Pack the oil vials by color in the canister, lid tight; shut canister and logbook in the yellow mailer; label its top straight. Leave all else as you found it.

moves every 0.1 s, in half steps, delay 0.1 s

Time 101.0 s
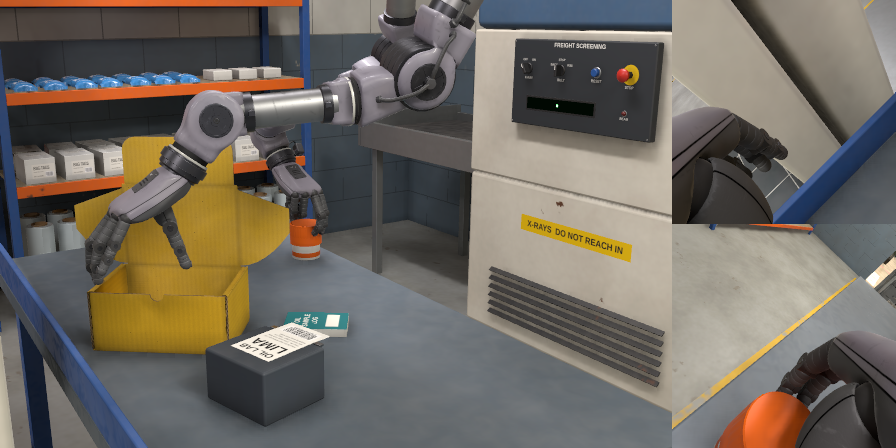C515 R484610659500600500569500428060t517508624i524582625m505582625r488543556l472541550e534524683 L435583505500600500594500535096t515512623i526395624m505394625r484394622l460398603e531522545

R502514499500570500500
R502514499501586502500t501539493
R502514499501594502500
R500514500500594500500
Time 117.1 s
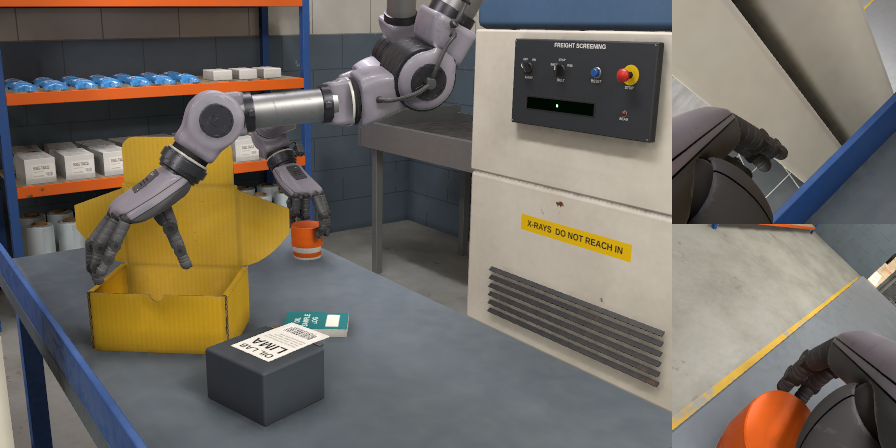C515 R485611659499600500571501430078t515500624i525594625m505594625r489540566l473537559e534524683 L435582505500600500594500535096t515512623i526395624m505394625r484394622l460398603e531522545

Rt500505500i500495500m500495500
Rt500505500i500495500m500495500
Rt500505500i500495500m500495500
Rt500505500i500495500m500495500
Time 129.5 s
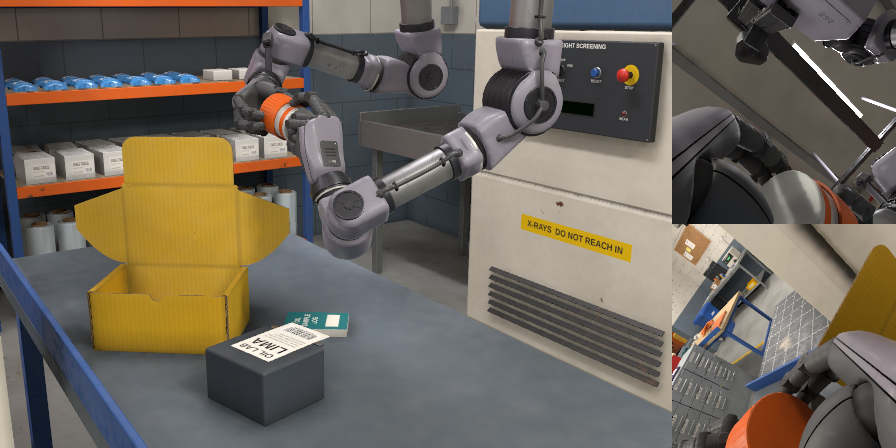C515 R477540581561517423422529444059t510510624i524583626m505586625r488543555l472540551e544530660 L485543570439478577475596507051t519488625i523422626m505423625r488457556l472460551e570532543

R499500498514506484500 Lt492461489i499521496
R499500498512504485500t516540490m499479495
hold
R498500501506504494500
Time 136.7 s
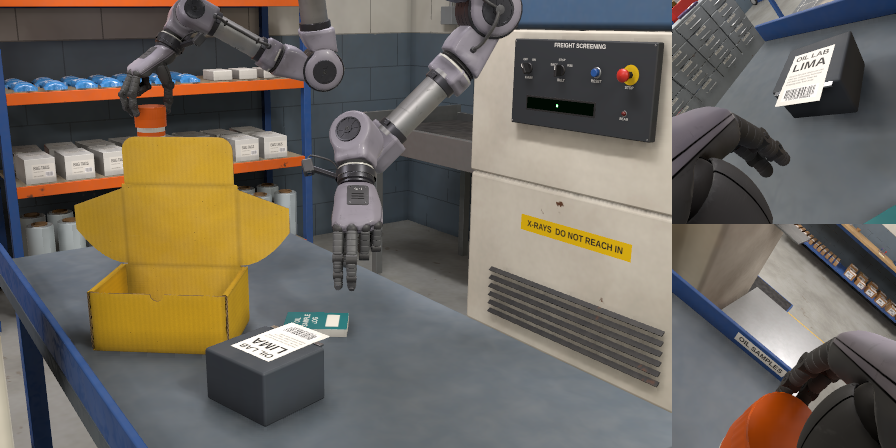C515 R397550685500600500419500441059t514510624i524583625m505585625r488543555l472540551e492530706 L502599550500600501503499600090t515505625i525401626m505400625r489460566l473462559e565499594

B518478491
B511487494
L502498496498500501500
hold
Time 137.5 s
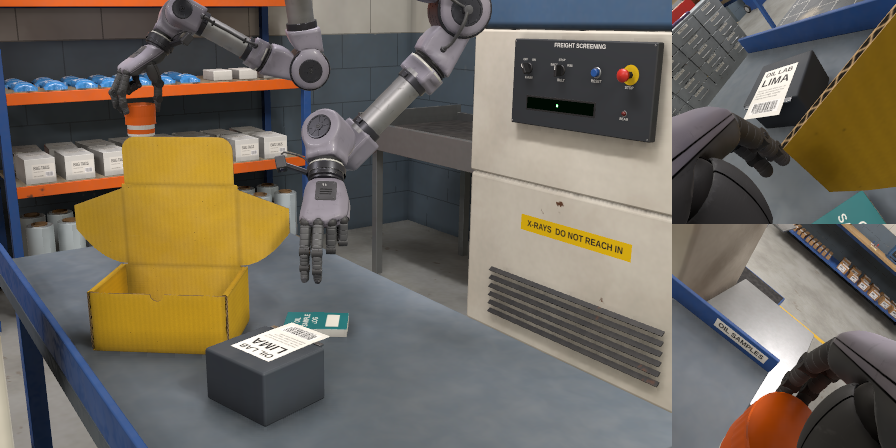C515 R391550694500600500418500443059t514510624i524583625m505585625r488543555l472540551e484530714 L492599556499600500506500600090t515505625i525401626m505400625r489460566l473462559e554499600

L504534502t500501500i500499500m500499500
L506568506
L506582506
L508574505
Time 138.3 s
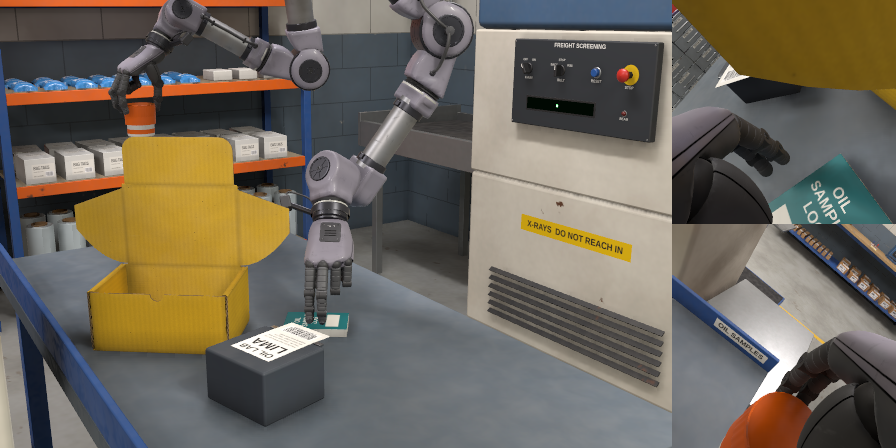C515 R391550694500600500418500443059t514510624i524583625m505585625r488543555l472540551e484530714 L493616558499600500506500600092t515506625i525400626m505400625r489460566l473462559e546508599

L499512498t500499500m500501500
L499526498t500496500i500503500m500505500
L496530498499500498500t500496500
L499528498t500496500i500503500m500505500
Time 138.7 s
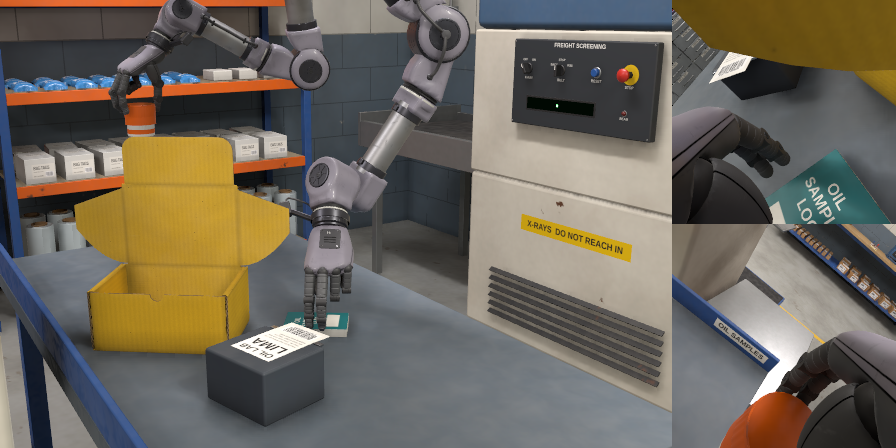C515 R391550694500600500418500443059t514510624i524583625m505585625r488543555l472540551e484530714 L493620557499600500506500600086t515504625i525402626m505403625r489460566l473462559e545509598

L500522500t500496500i500503500m500505500
L500512500t500496500m500505500
L500506500t500496500i500502500m500505500
Lt500497500i500502500m500505500
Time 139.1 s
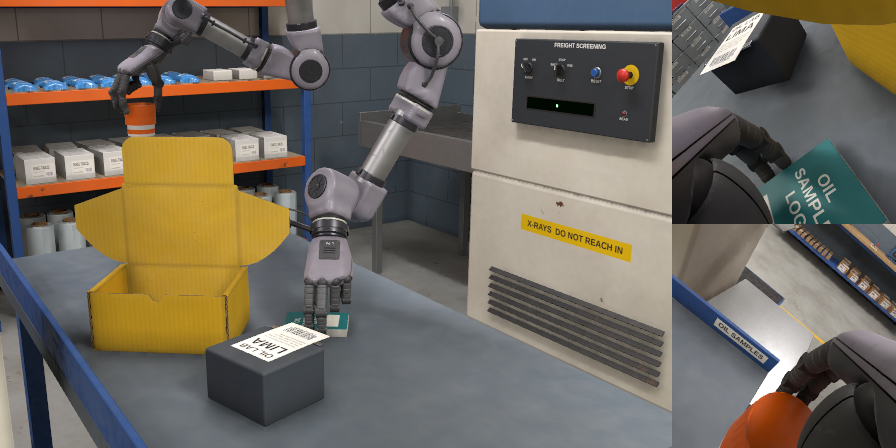C515 R391550694500600500418500443059t514510624i524583625m505585625r488543555l472540551e484530714 L493624557500600500506500600077t515499625i525406626m505408625r489460566l473462559e542512598

Lt500496500i500502499m500505500
Li500502499m500505500
L501498502t500502500i500503500m500499500
L501492502i499505500
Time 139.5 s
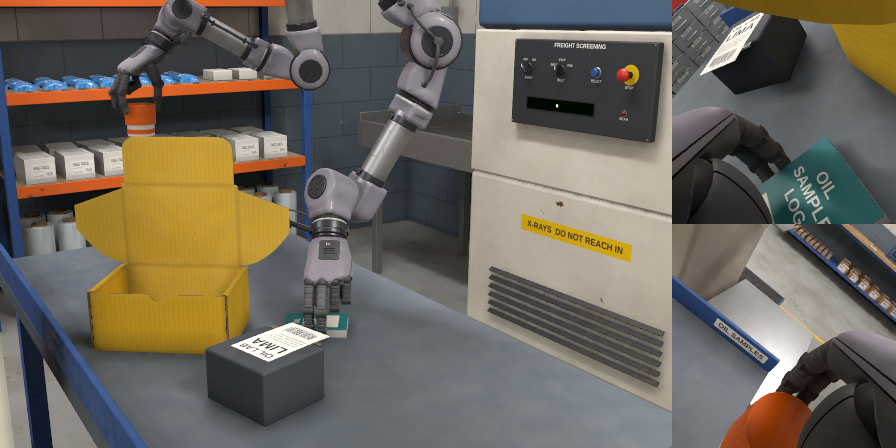C515 R391550694500600500418500443059t514510624i524583625m505585625r488543555l472540551e484530714 L493624557500600499506501600072t515497625i525409625m505410625r489460566l473462559e542512597

L500482500i499505500
L498476501i500504500
L500474500t500495500i500501500m500503500
L500476500t500486500i500504500m500508499r500500498l500500498
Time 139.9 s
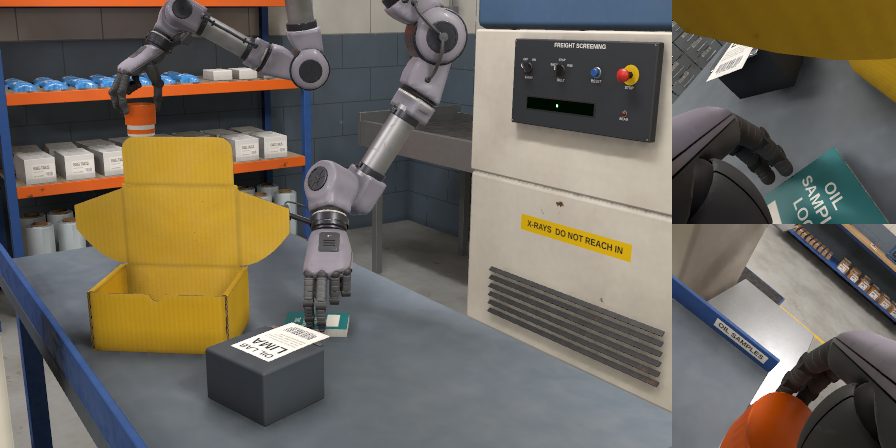C515 R391550694500600500418500443059t514510624i524583625m505585625r488543555l472540551e484530714 L493620557500600500506500600073t515499625i524414625m505409625r489460566l473462559e544510598

L500486500t501478499i499509500m500512499r500500497
Lt500502500i500503500m500501500r500500501l500500501
L500500500t500506500i500503500m500500501
Lt499505500i500504500m500502501r500500502
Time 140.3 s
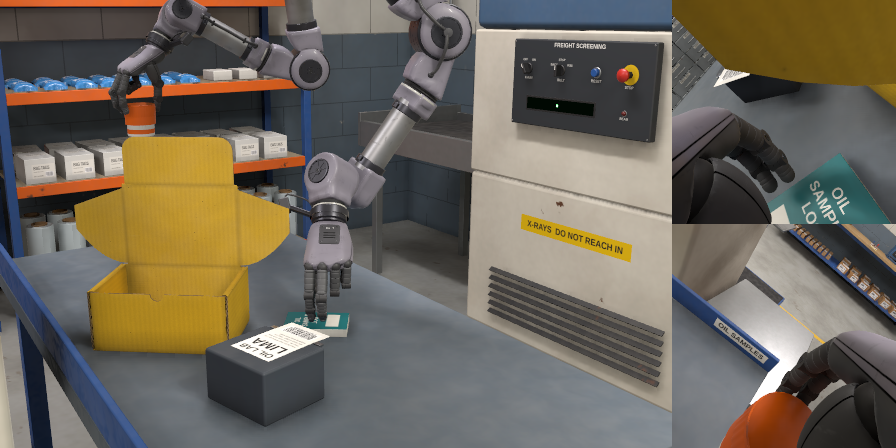C515 R391550694500600500418500443059t514510624i524583625m505585625r488543555l472540551e484530714 L493617557500600500506500600054t515488625i524419625m505417625r489460565l473463559e546509599

Lt500497499m500505500
Lt500496500i500505500m500505500
Lt500495500i500505500m500505500
Lt500495500i500505500m500505500
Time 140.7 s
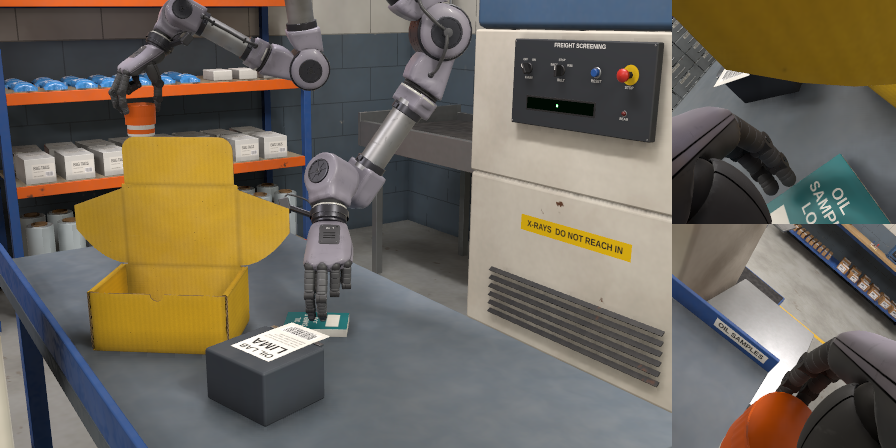C515 R391550694500600500418500443059t514510624i524583625m505585625r488543555l472540551e484530714 L493617557500600500506500600049t515487624i523425625m505421625r489460566l473462560e546509599

Lt500495500i500505500m500505500
Lt500496500i500505500m500505500
Lt500496500i500505500m500505500
Lt500495500i499505500m500505500
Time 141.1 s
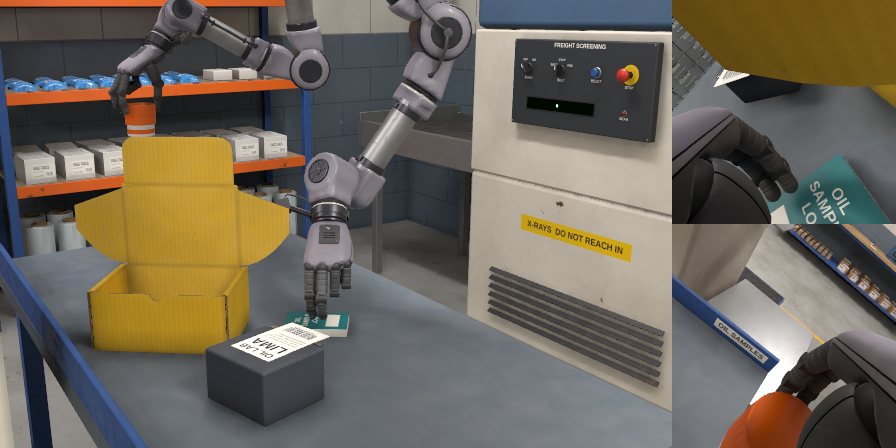C515 R391550694500600500418500443059t514510624i524583625m505585625r488543555l472540551e484530714 L493617557500600500506500600037t515482624i522431625m505428625r489460566l473462560e546509599

Lt500495500i499505500m500505500
Lt500495500i499506500m500505500
Lt500495500i499506500m500505500
Lt500495500i499506500m500505500
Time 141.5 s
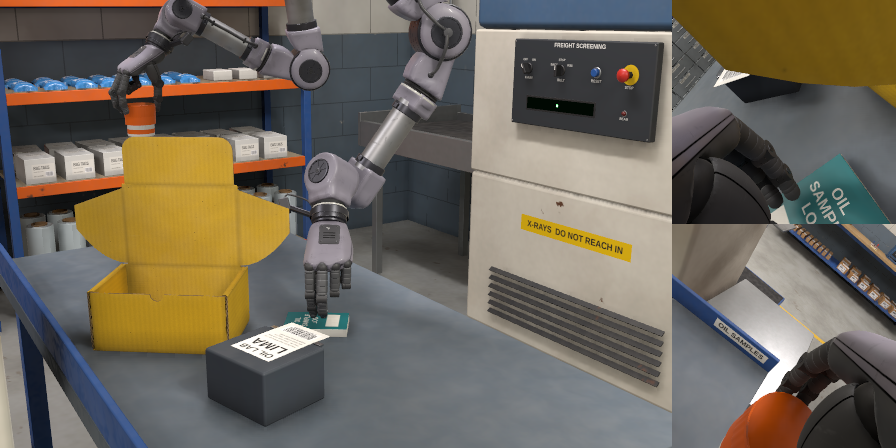C515 R391550694500600500418500443059t514510624i524583625m505585625r488543555l472540551e484530714 L493617557500600500506500600025t515476625i522438626m505434625r489460566l473462560e546509599

Lt500495500i499506500m500505500
Lt500495500i499506500m500505500
Lt500495500i499506500m500505500
Lt500495500i500505500m500505500
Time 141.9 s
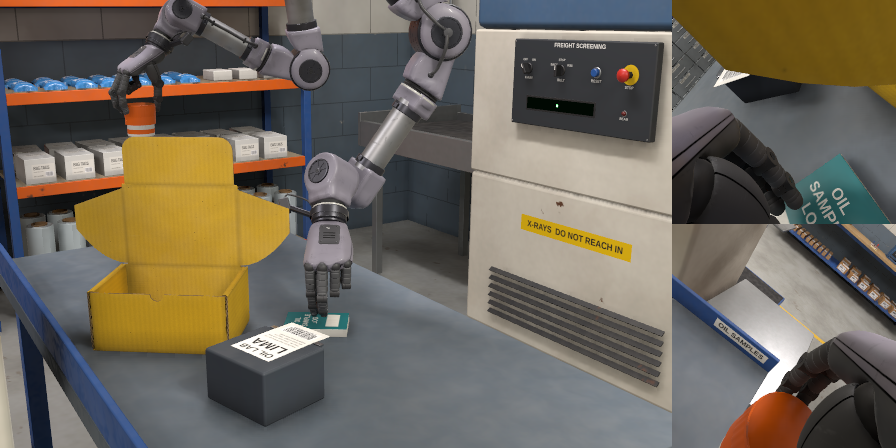C515 R391550694500600500418500443059t514510624i524583625m505585625r488543555l472540551e484530714 L493617557500600500506500600012t515470625i521445626m505441626r489460566l473462560e546509599

Lt500495500m500506500
Lt500494500i500502499m500506500
Lt500498500i501491501m500497500
L500498500t500504500i501489500m500491500
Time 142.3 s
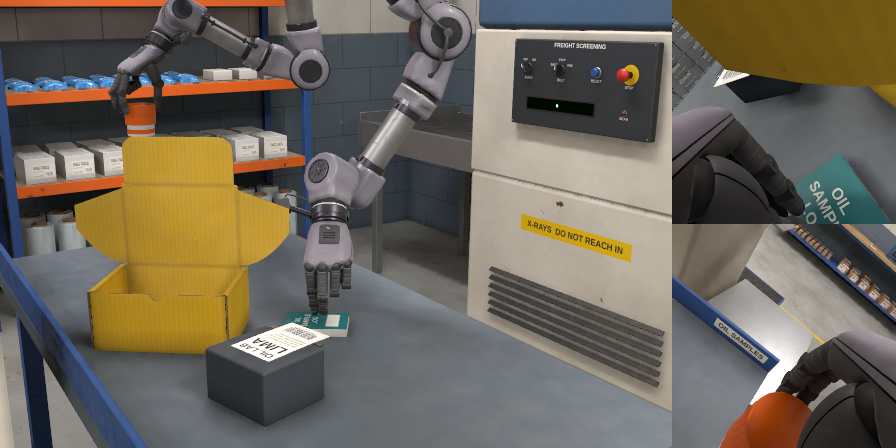C515 R391550694500600500418500443059t514510624i524583625m505585625r488543555l472540551e484530714 L493617557500600500506500600000t515464625i521450625m505447626r489460566l473462560e546509599

Lt500508500i501489500m500488500
L500498500t500511500i501488500m500488500
L500498500t500511500i501488500m500489500
L500496500t500511500i501488500m500489500
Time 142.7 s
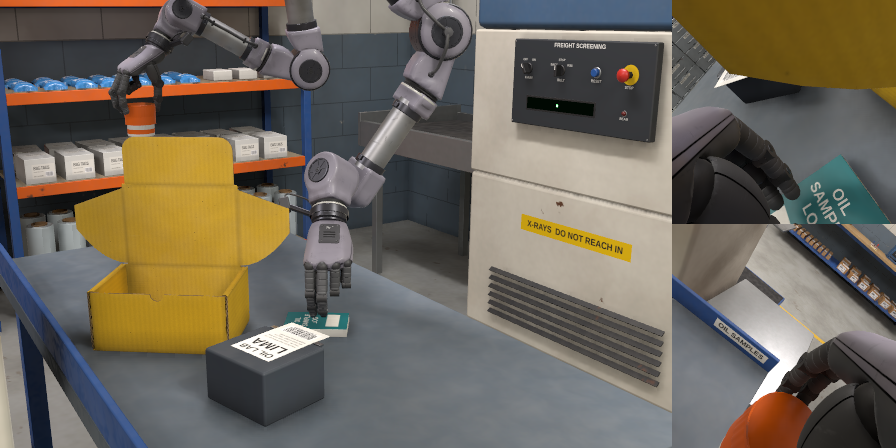C515 R391550694500600500418500443059t514510624i524583625m505585625r488543555l472540551e484530714 L493617557500600500506500600024t515473625i522434626m505433626r489460566l473462560e546508599

Lt500511500i501489500m500489500
Lt500512500i501489500m500489500
Lt500512500i501489500m500489500
Lt500511500i501489500m500489500
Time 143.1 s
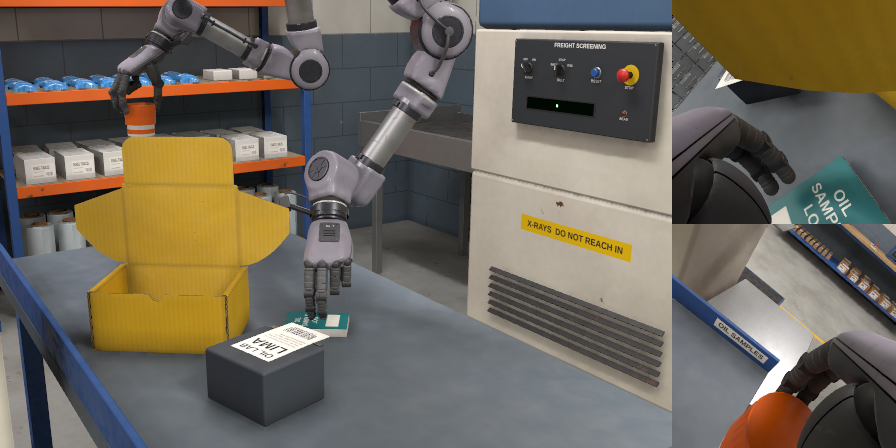C515 R391550694500600500418500443059t514510624i524583625m505585625r488543555l472540551e484530714 L493616557500600500506500600053t515487625i524419626m505419626r489460566l473462560e546508599

Lt500511500i501489500m500489500
Lt500511500i501490500m500489500
Lt500511499i501490499m500489499
hold
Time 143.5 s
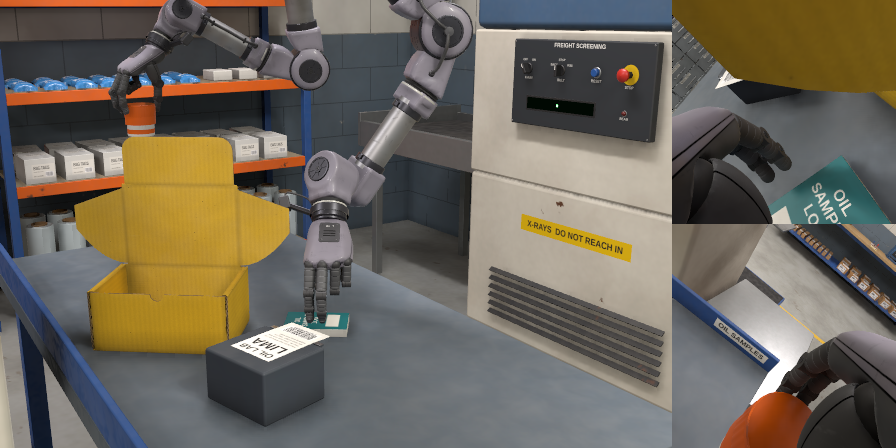C515 R391550694500600500418500443059t514510624i524583625m505585625r488543555l472540551e484530714 L493616557500600500506500600081t515501625i525405626m505405626r489460566l473462560e546508599

Lt500501500i500499500m500501500
L500508500t500495500i500505500m500506500
L500520500502502499500t500494500
L498528501t500495500i500504500m500505500
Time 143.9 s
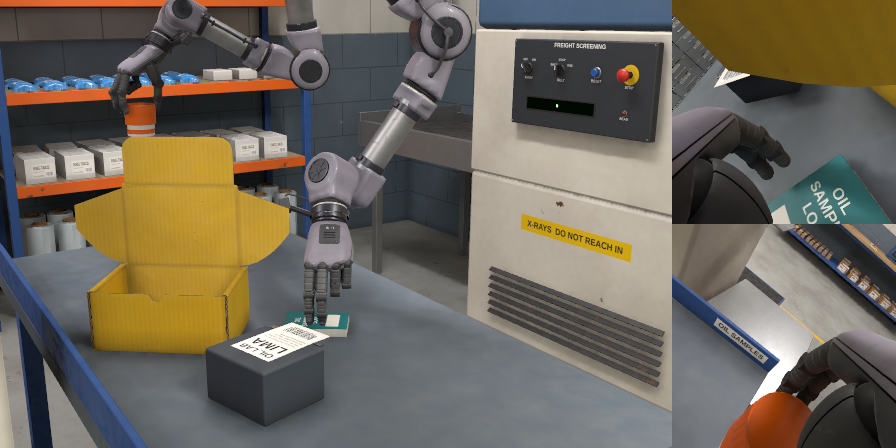C515 R391550694500600500418500443059t514510624i524583625m505585625r488543555l472540551e484530714 L493618557500600500506500600082t515502624i525405626m505405625r489460566l473462560e546508599

L500530500t500495500i500505500m500505500
L500524500t500494500m500505500
L500516500i500504500m500505500
L500504500t500501500i500505500m500501500
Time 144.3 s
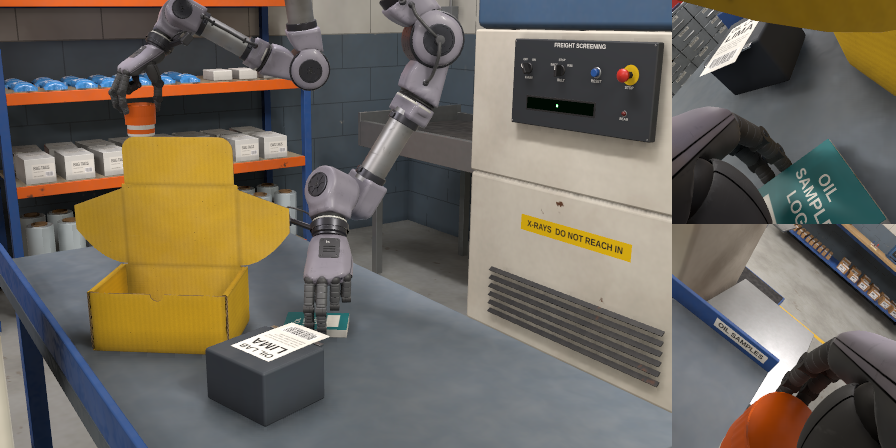C515 R391550694500600500418500443059t514510624i524583625m505585625r488543555l472540551e484530714 L493623557501600500507500600072t515497624i524410625m505410625r489460566l473462560e543512598

L500496500t500493500i500503500m500503500l500500499
L501488502t500484500i500506500m500507499r500500497l500500497
L498478501t501474499i499509500m500510499
L500472500t501476499i499510500m500511499r500500497l500500497
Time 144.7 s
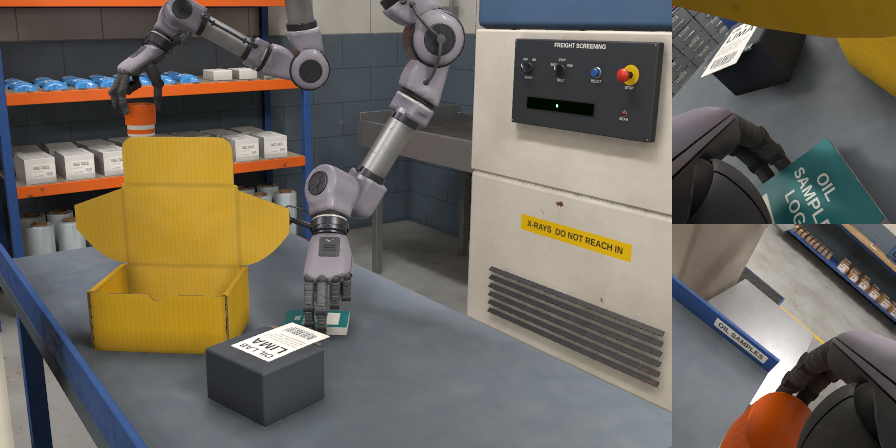C515 R391550694500600500418500443059t514510624i524583625m505585625r488543555l472540551e484530714 L493622557501600500507500600070t515495624i524411625m505411625r489460564l473462558e543511598

L500472500t502476498i499512500m500513499r500500497l500500498
L500482500l500500498
L500494500r500500497l500500498
hold
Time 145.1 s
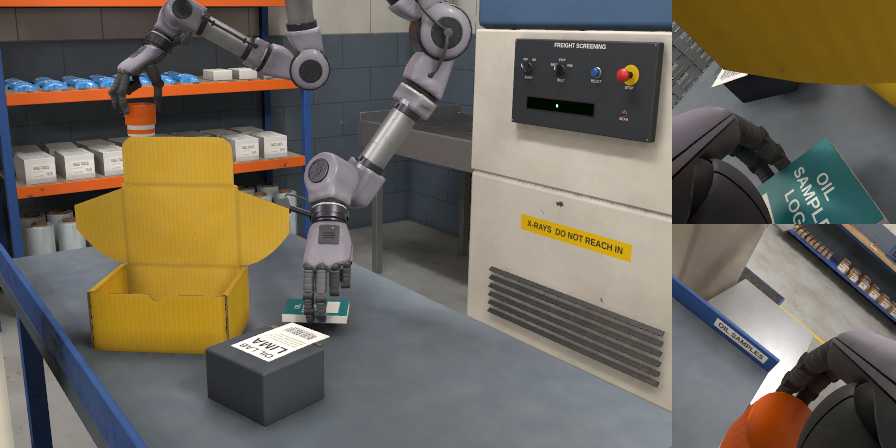C515 R391550694500600500418500443059t514510624i524583625m505585625r488543555l472540551e484530714 L493617557501600500507499600069t515495624i524411625m505411625r489460561l473462555e546509599

Lr500499497l500499498
L500498500
L510482489500514493500
L524458475500534481500r500499498l500499498
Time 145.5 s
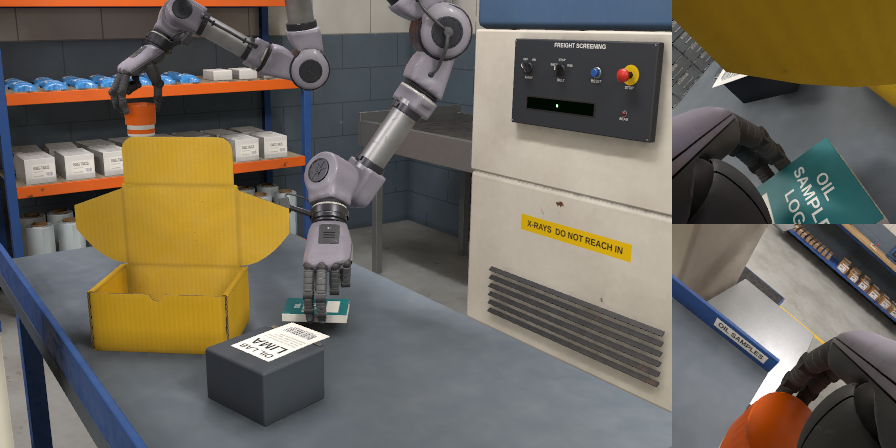C515 R391550694500600500418500443059t514510624i524583625m505585625r488543555l472540551e484530714 L493617557501600501508499600069t515495624i524411625m505411625r488459558l473462553e546508599

L521436455502550473500
L503422441503562467500
Rt505540491 L469422437507566470500
L443430441510568472500
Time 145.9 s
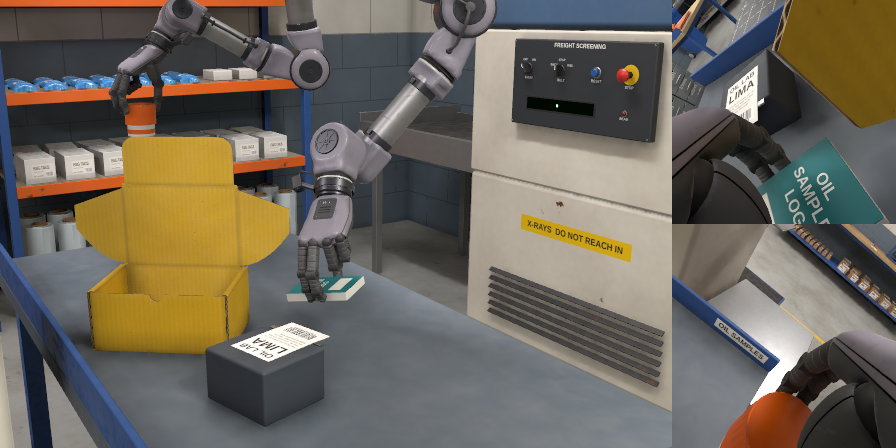C515 R391550694501600500418500443059t514510624i524583625m505585625r488543555l472540551e484530714 L496602547521598498545492589069t515495624i524411625m505411625r488458556l472461551e554500589

L419438455517574475500
L404450473522574479500
L396458490526578481500
L397464502530584481500
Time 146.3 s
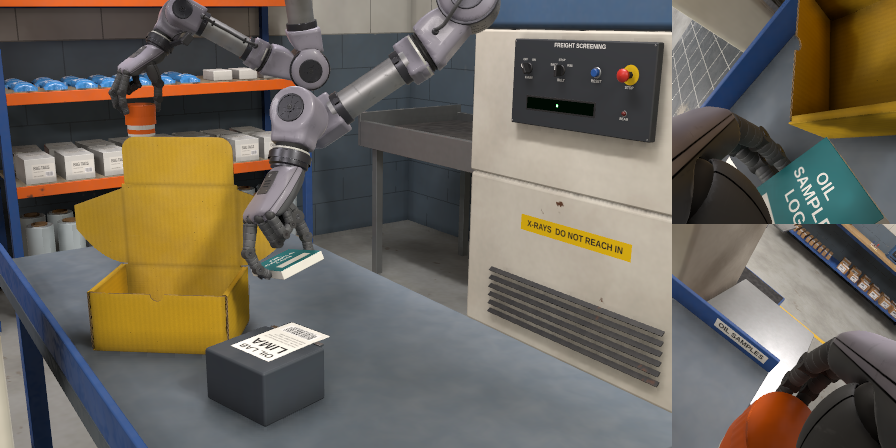C515 R391550694500600500418500443059t515510625i524583625m505585625r488543555l472540551e484530714 L479590539536593495581471551068t515495624i524411625m505411625r488458556l472461551e552495565

L403468512531588482500
L414474517530588488500
L419482519530590495500
L424488515531590499500
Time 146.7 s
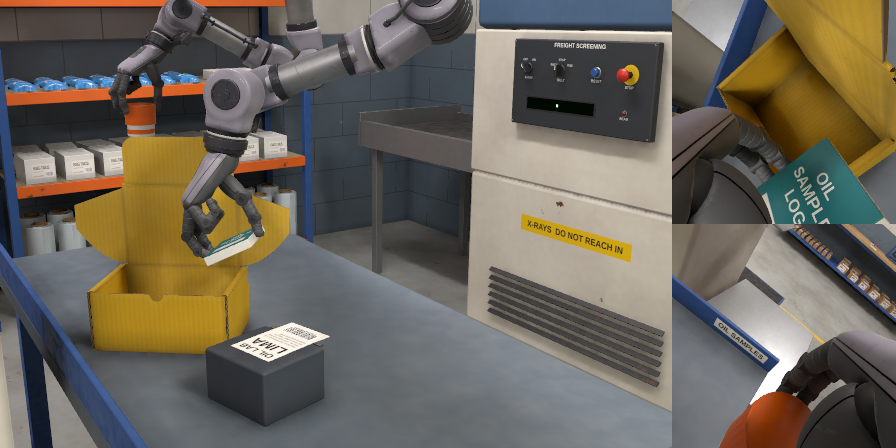C515 R391550694500600500418500443059t515510625i524583625m505585625r488543555l472540551e484530714 L459583541541590489589457485068t515494624i524411625m505411625r488458556l472461551e537498544

L430500514531586508500
Rt503540490i499481498m500480494 L435514513532580517500
L440536514530570528500
L442554521530560535500t503477498r500499500l500499500
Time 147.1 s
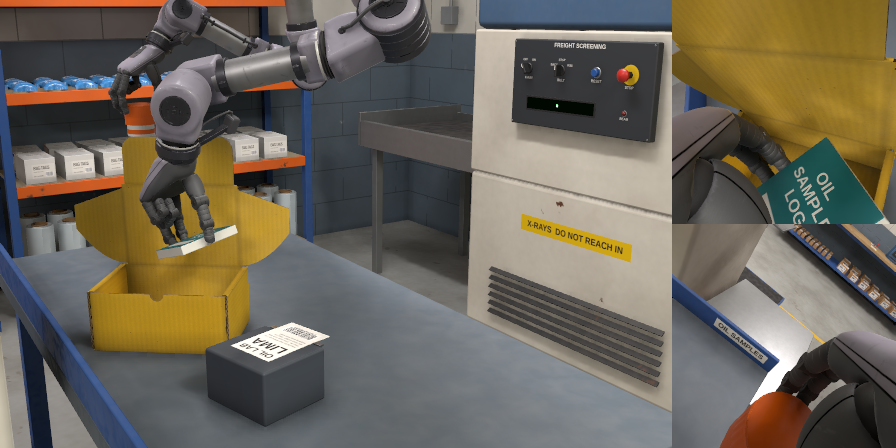C515 R391550694500600500418500443059t515510624i524583625m505585625r488543555l472540551e484530714 L444584544526596488563474427068t515494624i524411625m505411625r488458556l472461551e522503538

L455558526524546534500
L471550526515528526500
L486534519508516516500
L495514508
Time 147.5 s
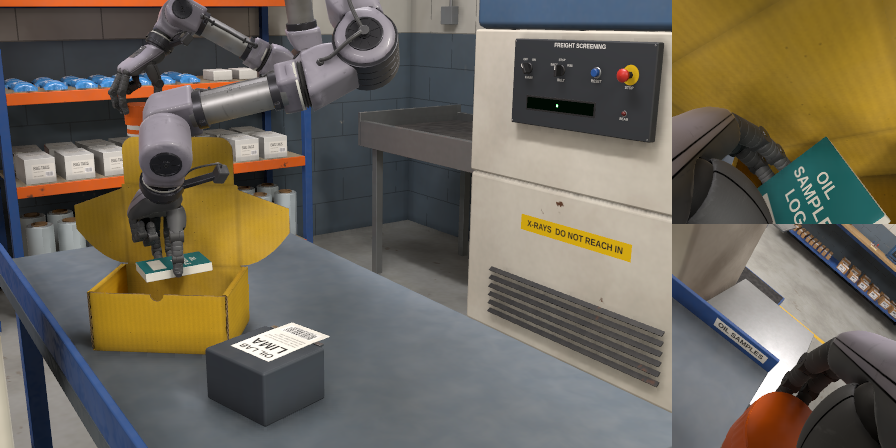C515 R391550694500600500418500443059t514510624i524583625m505585625r488543555l472540551e484530714 L435596550502600499542498409069t516495624i524411625m505411625r488457556l472460551e513514545

L500502500
hold
hold
hold
L496518500
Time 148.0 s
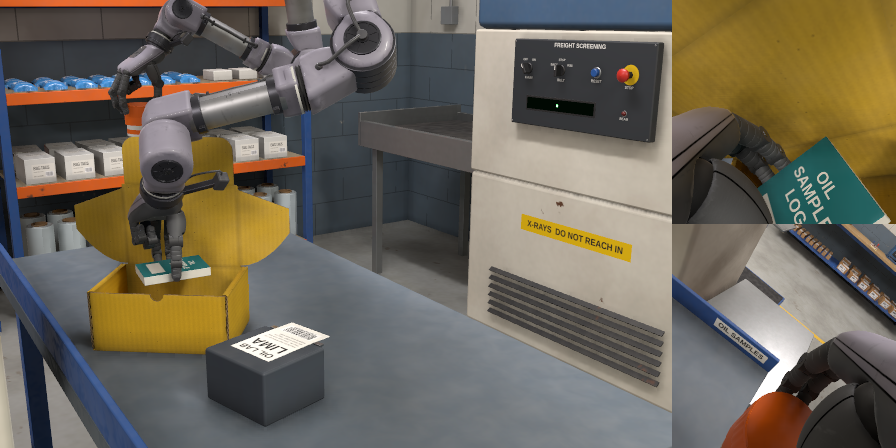C515 R391550694500600500418500443059t514510624i524583625m505585625r488543555l472540551e484530714 L434597550500600499540499409069t516495624i524411625m505411625r488457556l472460551e512515546

L491538501
L492556503
L496566500
L500572500t500476498m500512498
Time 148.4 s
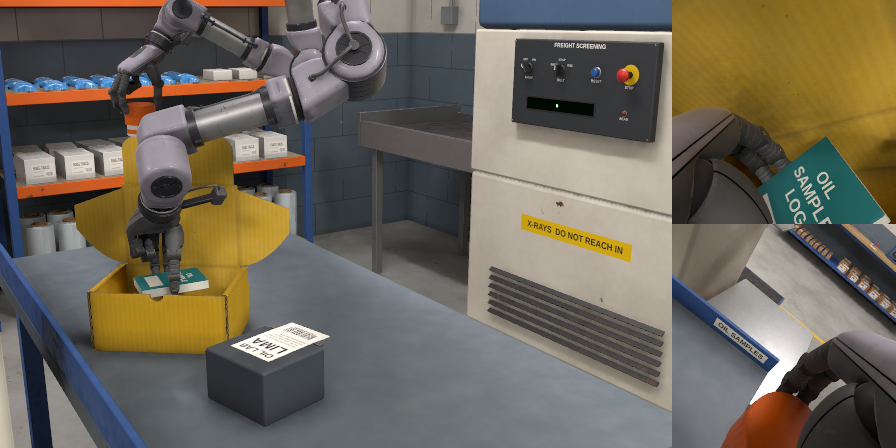C515 R391550694500600500418500443059t514510624i524583625m505585625r488543555l472540551e484530714 L433604551500600499540499409069t516495624i524411625m505411625r488457556l472460551e507519551

L501566502
L501554502
L500540500
L499524498
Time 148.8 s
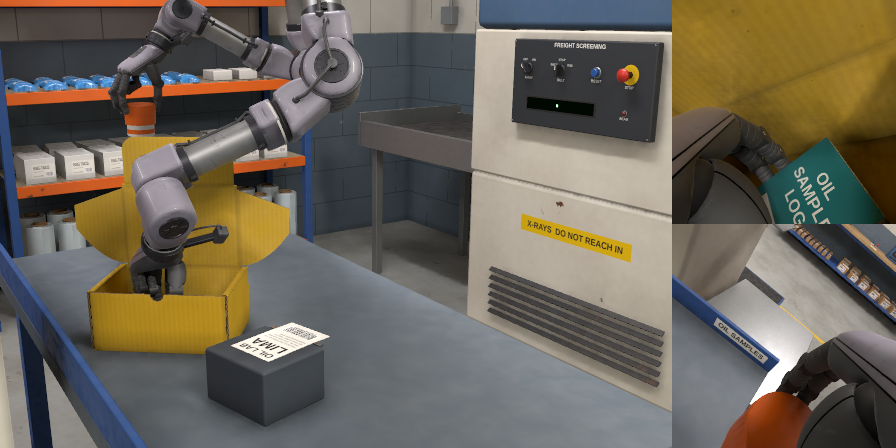C515 R391550694500600500418500443059t514510624i524583625m505585625r488543555l472540551e484530714 L433619551501600500540500409068t515495624i524411625m505411625r488457556l472460551e498524557

L499516498
hold
hold
L500500500
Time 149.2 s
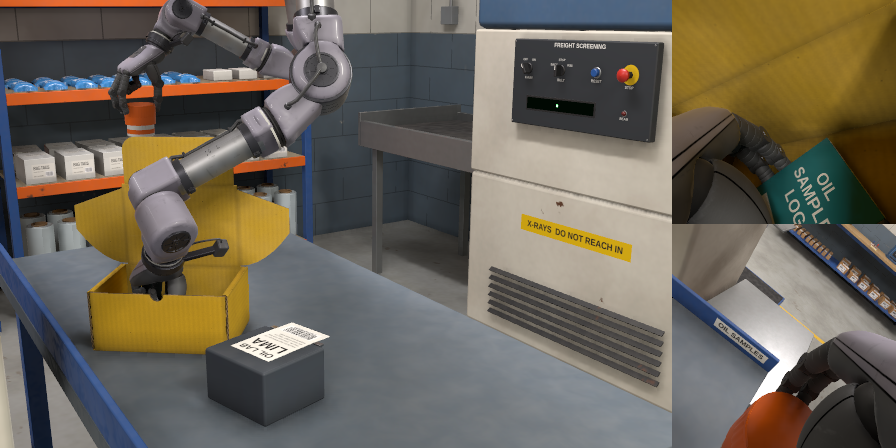C515 R391550694500600500418500443059t514510624i524583625m505585625r488543555l472540551e484530714 L433623551500600499540499409068t515495624i524411625m505411625r488457556l472460551e495525558

hold
Lt502482499i499509500m500509499
Rt503539491i499481498m500480495 Lt501494500i500503500m500503500
L500498500t500501500i500499500m500499500
hold
L500496500i500499500m500499500
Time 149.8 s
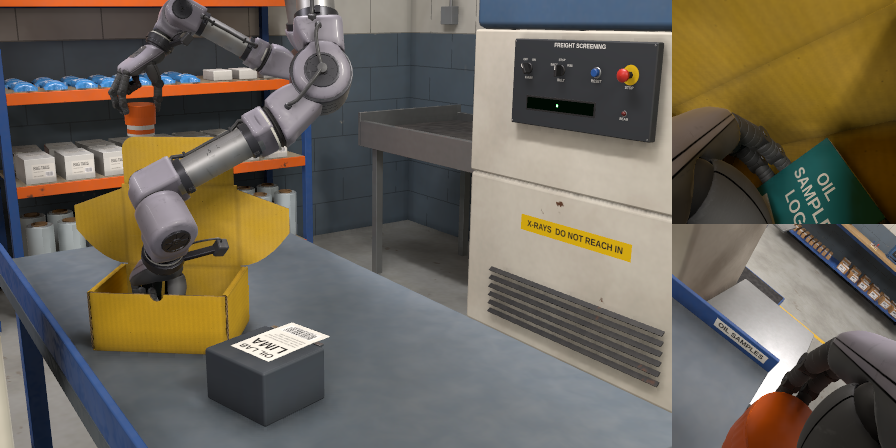C515 R391550694500600500418500443059t514510624i524583626m505585625r488543555l472540551e484530714 L433622551500600499540499409072t515497624i524410625m505410625r488457556l472460551e495525558

Lt499500500i500499500m500499500
L500496500t500502500i500497500m500497500
L502490499t500507500i501494500m500494500r500501503l500501502
L502482499t500505500i500496500m500495500r500501505l500501504
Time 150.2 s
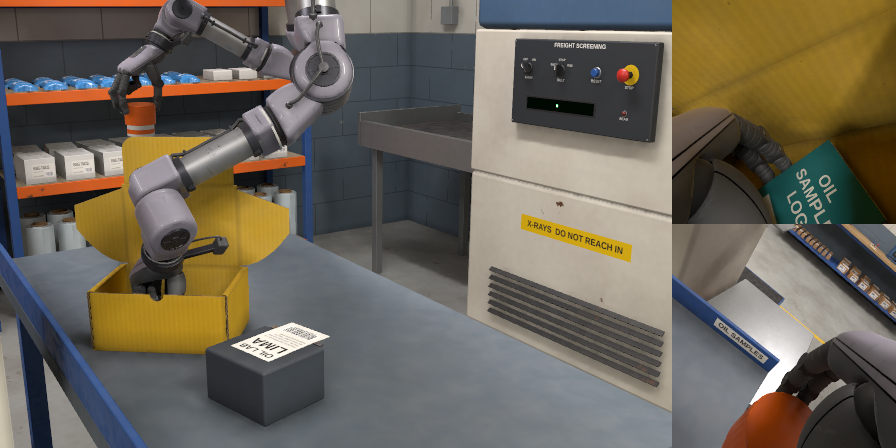C515 R391550694500600500418500443059t514510624i524583626m505585625r488543555l472540551e484530714 L433622551500600499540499409076t515498624i525408625m505407625r488457556l472460551e496525558

L500474500m500498500r500501505l500501504
L498470501r500501505l500501505
L500478500r500501504
Lr500501504l500501503
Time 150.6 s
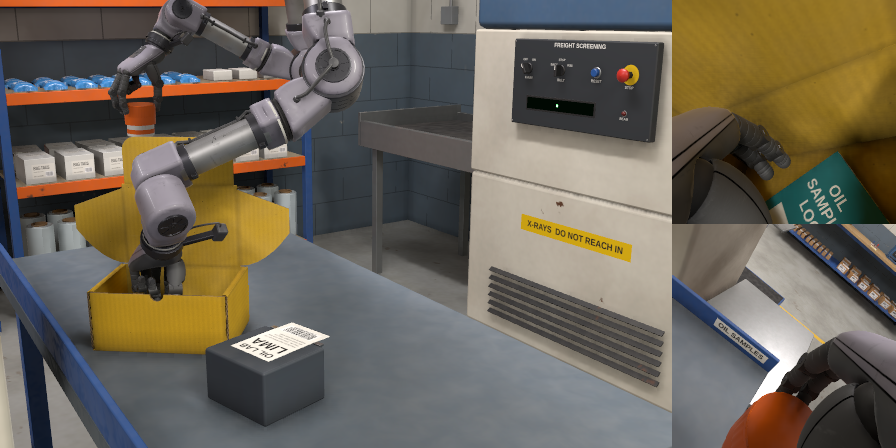C515 R391550694500600500418500443059t514510624i524583626m505585625r488543555l472540551e484530714 L433616551500600499540499409083t514503624i525404625m505404625r489459563l473461557e500524556

Ll500501502
hold
L500496500t501497500i500502500m500502500
L500478500t501494500i499506500m500505500
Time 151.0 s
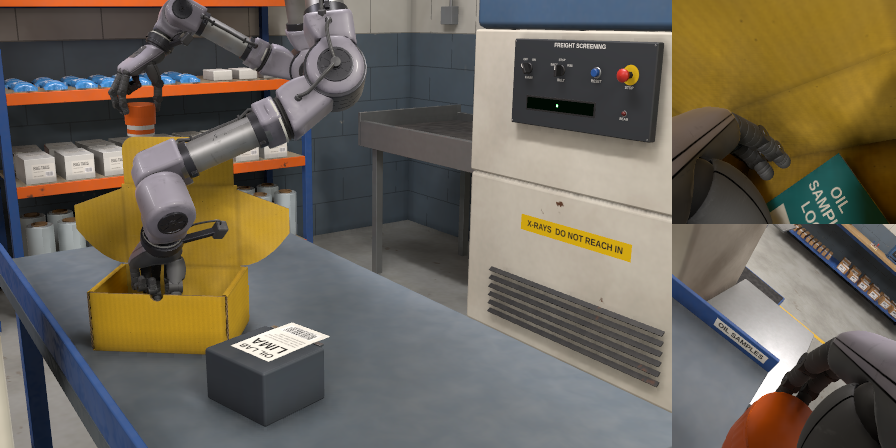C515 R391550694500600500418500443059t514510624i524583626m505585625r488543555l472540551e484530714 L433616551500600499540499409083t514503624i525405625m505404625r489459566l473462559e501523556

L499458498t500491500i499508500m500508500
L501440497t500490500i499510500m500510500
L499430498501502502500t500489500i499510500m500511500
L494434490503512501500t500489500i499511500m500511500
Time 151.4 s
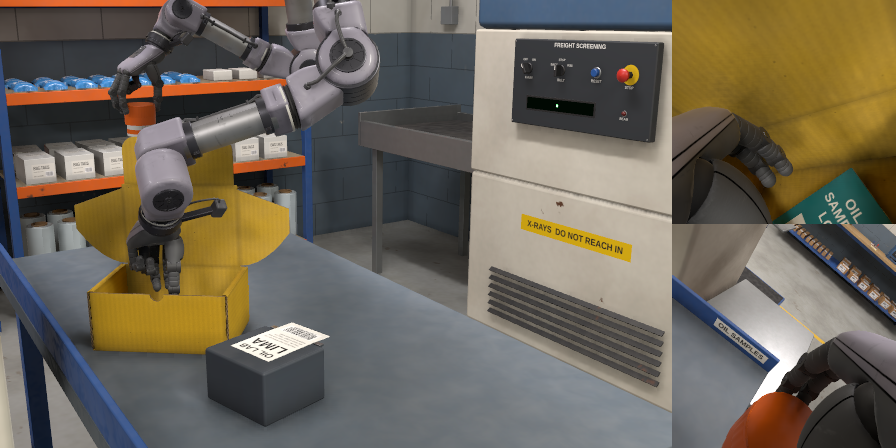C515 R391550694501600500418500443059t514510624i524583626m505585625r488543555l472540551e484530714 L433605551500600499540499409063t515492624i524415625m505414625r489459566l473463559e506520552

L488446477502522499500t500489500i499511500m500511500
L479466464500532500500t500490500i499511500m500511500
L474488455500540500500t500491500m500511500
L471498452502546499500t500492500i500505500m500505500
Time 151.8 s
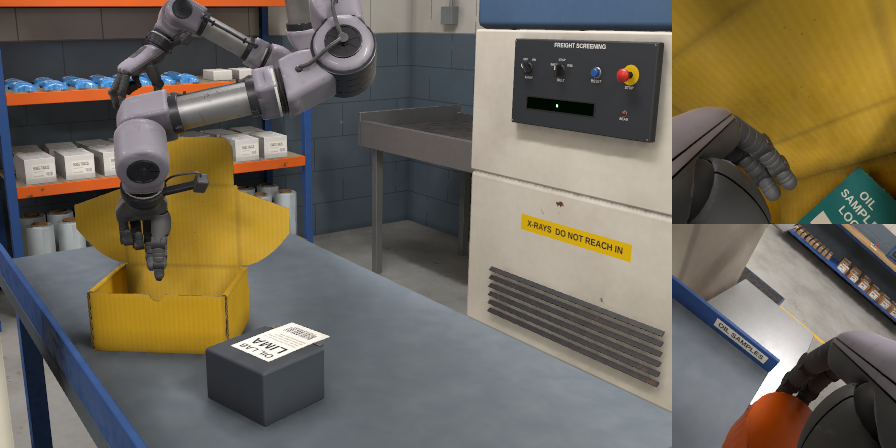C515 R391550694500600500418500443059t514510624i524583626m505585625r488543555l472540551e484530714 L430596545500600499522499403036t515479624i523429625m505428625r489459566l473463559e504516545

L473502453502544499500t500497500i500504500m500504500
L478502462500536500500t500501500i500501500m500501500
L485502474500526500500t500496499i500503499m500504499
L492502488499514498500t500499500i500501500m500501500
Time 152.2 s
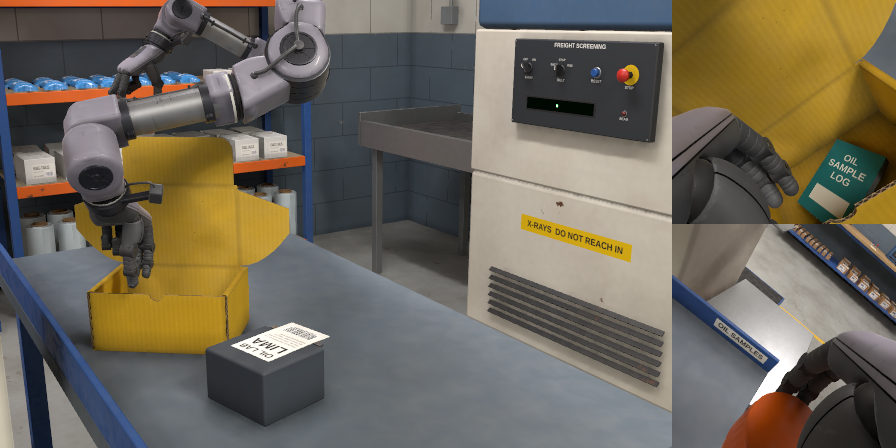C515 R391550694500600500418500443059t514510624i524583626m505585625r488543555l472540551e484530714 L425596536499600501493501400027t515475624i522433625m505433625r489459566l473463559e487518545

Lt500497500i500502500m500501500
L500500500500500500500t501492498i500505499m500504499r500500498l500500498
L502500499t500500501i500499500m500499500r500501500l500500501
Lt500502500l500500501
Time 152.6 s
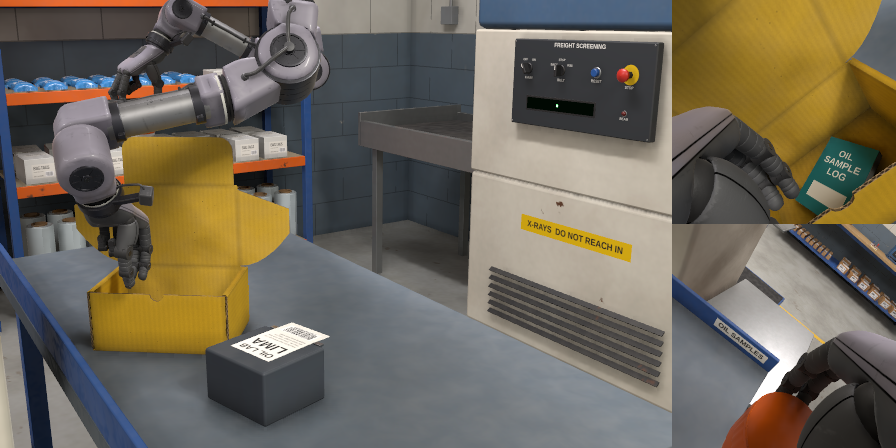C515 R391550694500600500418500443059t514510624i524583626m505585625r488543555l472540551e484530714 L424596535500600501489501401017t516469623i522437625m505437625r489459565l473462558e483519546

Lt499504501i500497501l500500501
hold
L500512500t500496500i500503500m500503500
L501532502497500499500t500495500i499506500m500505500
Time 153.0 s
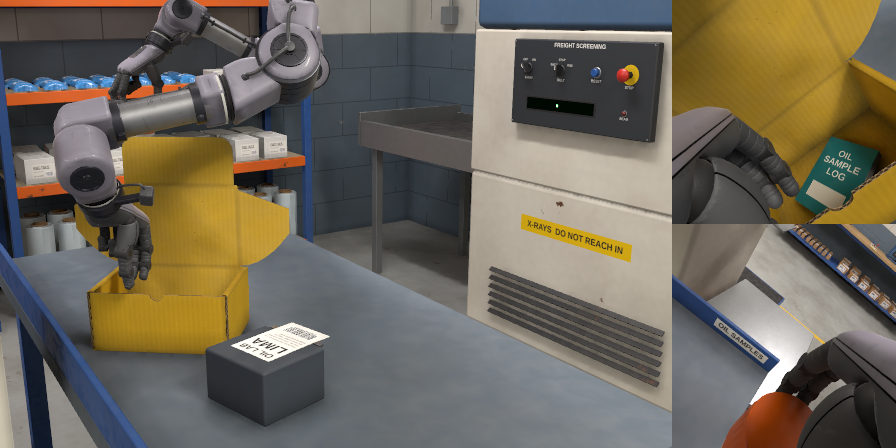C515 R391550694500600500418500443059t514510624i524583626m505585625r488543555l472540551e484530714 L424596535500600501489501401024t515472624i522434626m505434625r489460566l473463560e483519545

L500542504t500495500
L499540503t500496500i499505500m500505500
L499530498t500496500i499506500m500505500
L500522500t500496500i499506500m500505500
